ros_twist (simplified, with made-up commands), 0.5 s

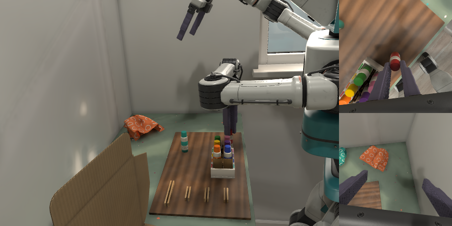R 641 -210 441, 50 0 -87, 0 -100 0, 128. L 397 -29 93, -1 0 -100, -47 -88 0, 22. Base. Camera 95 1050 631, 43 -82 -37, -90 -44 -7

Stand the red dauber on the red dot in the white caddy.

right_twist: {linear: {x: 0.000, y: 0.000, z: 0.000}, angular: {x: 0.00, y: 0.00, z: 0.00}}
right_gripper: {position: 0.128}
left_twist: {linear: {x: 0.000, y: 0.003, z: 0.083}, angular: {x: 0.00, y: 0.00, z: 0.00}}
left_gripper: {position: 0.018}
cmd_vel: {linear: {x: 0.000, y: 0.000}, angular: {z: 0.000}}
